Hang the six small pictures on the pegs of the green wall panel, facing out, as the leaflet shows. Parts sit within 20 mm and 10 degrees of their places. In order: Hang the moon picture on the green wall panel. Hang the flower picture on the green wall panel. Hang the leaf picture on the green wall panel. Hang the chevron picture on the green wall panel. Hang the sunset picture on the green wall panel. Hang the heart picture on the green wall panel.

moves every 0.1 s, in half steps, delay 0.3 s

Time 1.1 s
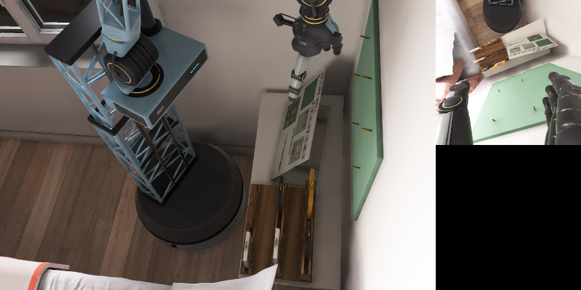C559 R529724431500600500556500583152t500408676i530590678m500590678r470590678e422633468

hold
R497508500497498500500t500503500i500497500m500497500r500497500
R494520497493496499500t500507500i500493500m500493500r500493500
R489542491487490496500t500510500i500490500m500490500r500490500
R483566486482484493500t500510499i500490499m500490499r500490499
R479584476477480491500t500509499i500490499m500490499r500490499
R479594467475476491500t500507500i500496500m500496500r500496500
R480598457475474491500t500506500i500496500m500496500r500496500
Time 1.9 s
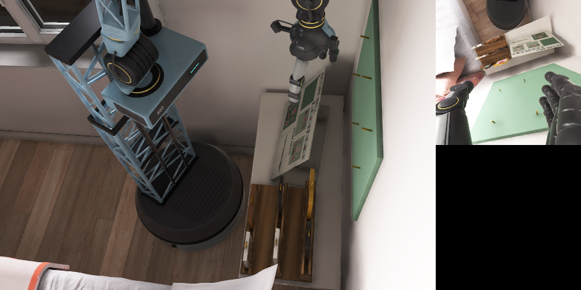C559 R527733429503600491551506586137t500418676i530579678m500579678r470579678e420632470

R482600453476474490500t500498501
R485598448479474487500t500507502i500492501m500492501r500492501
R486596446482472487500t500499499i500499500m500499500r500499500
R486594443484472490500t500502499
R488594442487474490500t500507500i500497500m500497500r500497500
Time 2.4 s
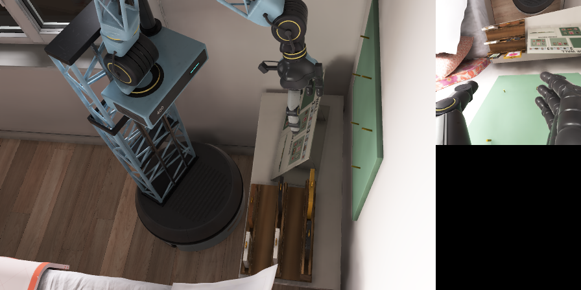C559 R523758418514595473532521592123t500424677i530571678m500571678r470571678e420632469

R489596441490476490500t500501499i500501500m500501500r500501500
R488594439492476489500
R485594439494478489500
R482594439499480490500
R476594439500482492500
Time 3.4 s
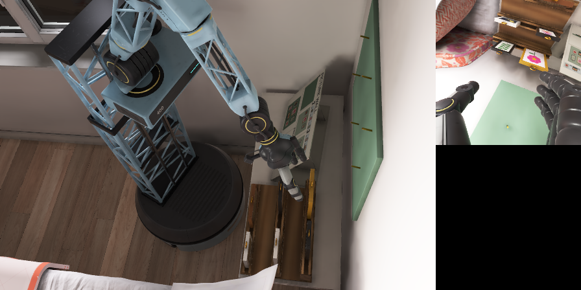C559 R515807388540588475499528596121t500427676i530571678m500571678r470571678e443646443

R451590445507494490500
R445588447507494490500
R444586452506496489500
R439586456509498489500
R435584460509498489500
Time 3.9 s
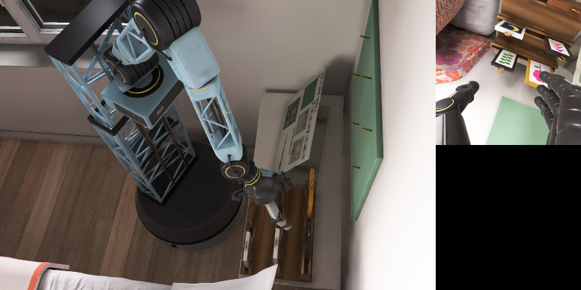C559 R504830374549585483495523597121t500427676i530571678m500571678r470571678e451662419

R431582461509500489500e474580402
R435576469507500490500e468578411
R439568476507502490500
R452554483506502492500
R465538490
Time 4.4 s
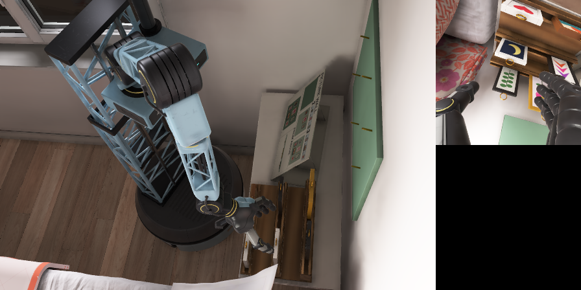C559 R487851364557581489496516599121t500427676i530571678m500571678r470571678e446682394

R477522494501500499500
R489512497501500499500
R494506500
hold
hold
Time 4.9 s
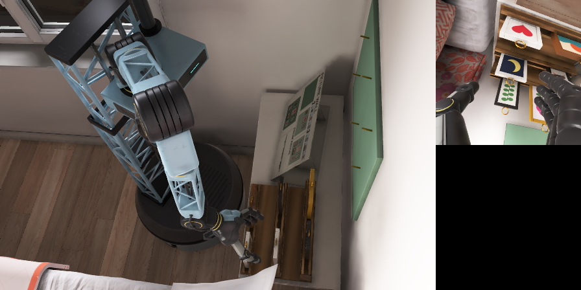C559 R479861361561579492497513599121t500427676i530571678m500571678r470571678e442692385

hold
R501500499
R507510501
R514522503
R525544506
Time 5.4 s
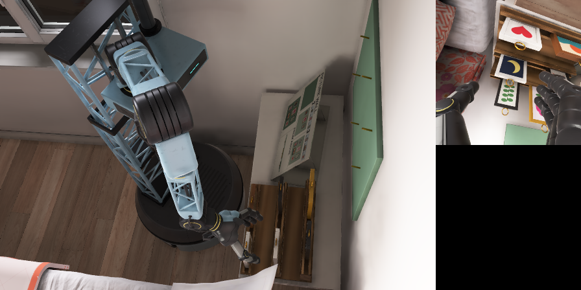C559 R479861361561579492497513599121t500427676i530571678m500571678r470571678e442692384

R535560507
R541570504
R541568502
R534556500
R525542497
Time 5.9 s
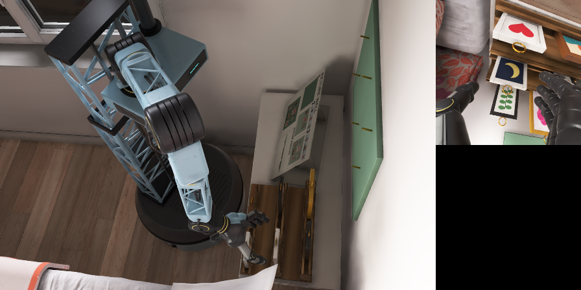C559 R486873362561579492497513599121t500427676i530571678m500571678r470571678e449704382

R520530497
R514524500
R510514499
R504508499
hold
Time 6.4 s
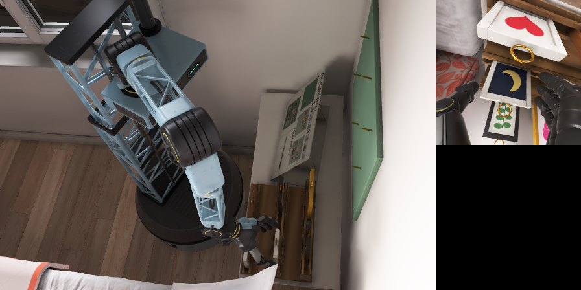C559 R493884362561579492497513599121t500427676i530571678m500571678r470571678e455715380

hold
hold
R503500500t500504500i500497500m500497500r500497500
R503502500t500508500i500494500m500494500r500494500
R503502500t500510500i500491500m500491500r500491500
Rt500510500i500489500m500489500r500489500
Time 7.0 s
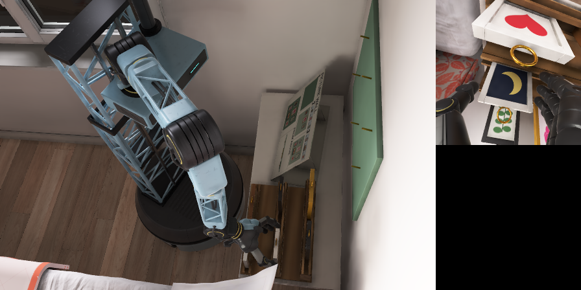C559 R493885362561579492497513599121t500427676i530571678m500571678r470571678e455716380

R500500500t500507500i500489500m500489500r500489500
Rt500494500i500489500m500489500r500501500
Ri500489500m500489500
Rt500507501i500498500m500498500r500495500
Rt500523500i500493500m500493500r500486500
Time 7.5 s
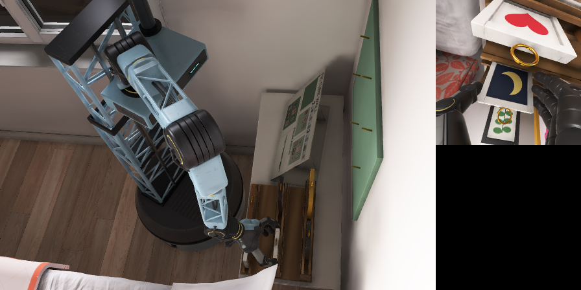C559 R494885362561579492497513599098t500436676i530556678m500556678r470562678e456716380

Rt500532498i500489499m500489499r500481499
Rr500480499
R500498500t500527498i500491499m500489499r500473499
R501486501t500526498r500470499
R501470501e487472504
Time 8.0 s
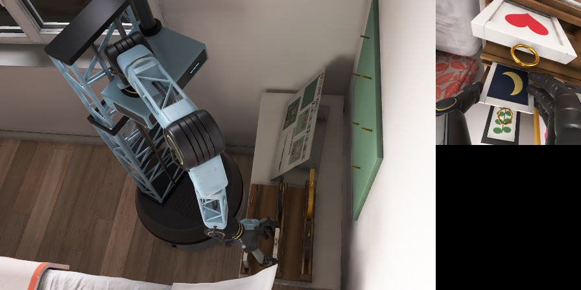C559 R494885361561579492497513599083t500440676i530543678m500547678r470564678e456716380

R501450501
R504430504
R511412517m500496499r500468498
R517402534
R525402551
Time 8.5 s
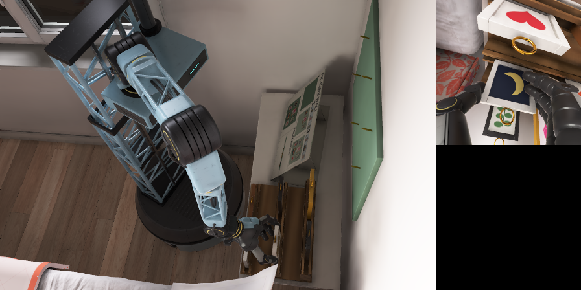C559 R494878362561579491497513599076t500442676i530537677m500542678r470565678e453707383

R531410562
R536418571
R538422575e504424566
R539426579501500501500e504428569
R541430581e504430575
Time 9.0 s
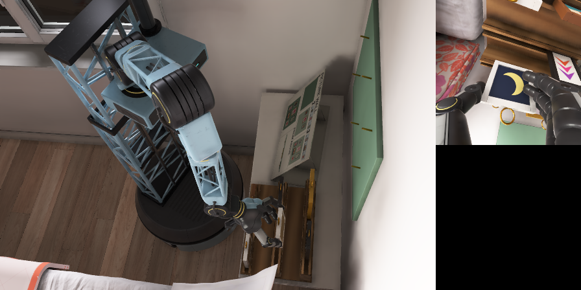C559 R500854373561579491497513599076t500442676i530537677m500541677r470565678e454683399

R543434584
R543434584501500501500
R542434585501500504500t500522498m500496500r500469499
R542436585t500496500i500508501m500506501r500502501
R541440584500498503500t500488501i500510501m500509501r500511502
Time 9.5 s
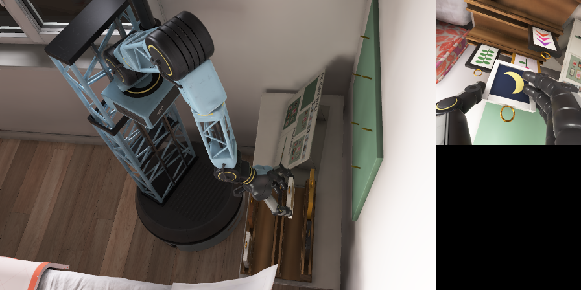C559 R511835394560579491497513599065t500451676i530537677m500539677r470552678e456665419

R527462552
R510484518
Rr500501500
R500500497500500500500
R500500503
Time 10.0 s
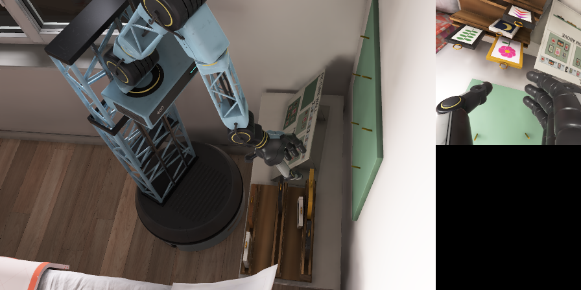C559 R519822413558581491497513599070t500453676i530546678m500546678r470546678e454655436

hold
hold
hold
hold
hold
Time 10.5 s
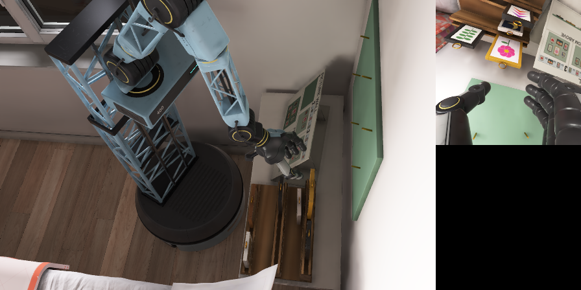C559 R520822412558581491497513599072t500451676i530546678m500547678r470547678e454654436

R490508490t500498500i500502500m500502500r500502500
R479520479t500495500i500506500m500505500r500505500
R462536462t500492500i500509500m500508500r500508500
R446550449500500497500t500489500i500511500m500510500r500510500
R432566452t500488500i500511500m500511500r500511500
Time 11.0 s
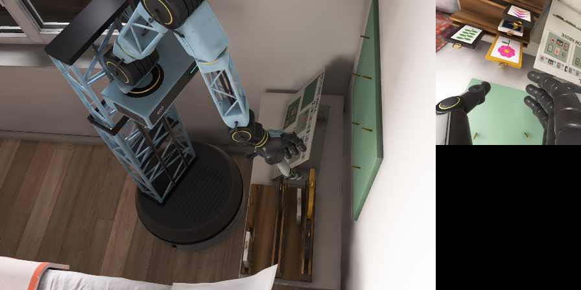C559 R518823411558581491497513599074t500450676i530547678m500548678r470548678e455656434

R422576464500498497500t500488500i500511500m500511500r500512500
R424582491t500491500i500508500m500508500
R428582515497498497500m500505500
R438574536e544582451
R449562545499500499500e540576461
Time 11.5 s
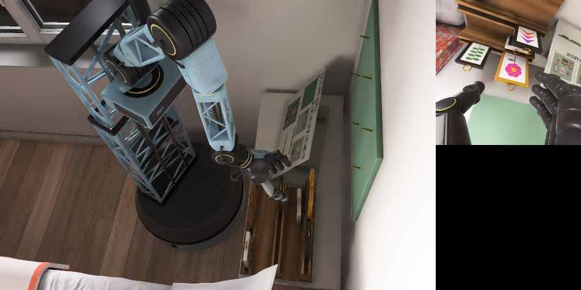C559 R502839401559580492496513599104t500435676i530563678m500563678r470563678e460670416

R462546541
R476532532
R487518521
R493508510
R497502503
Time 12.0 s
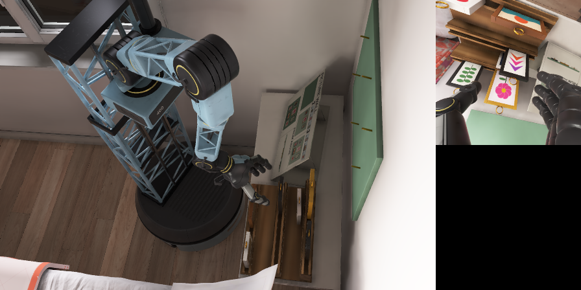C559 R489855410561579492496514599111t500432676i530566678m500566678r470566678e469688407

hold
hold
R507508499
R514520500
R525540500
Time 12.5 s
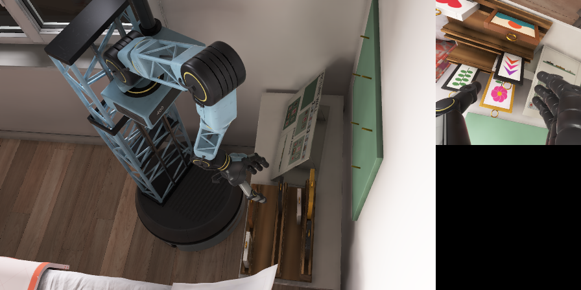C559 R488857412561579492496514599111t500432676i530566678m500566678r470566678e470690407

R534554500
R541562499
R540560497
R531550497e523550494
R521536499
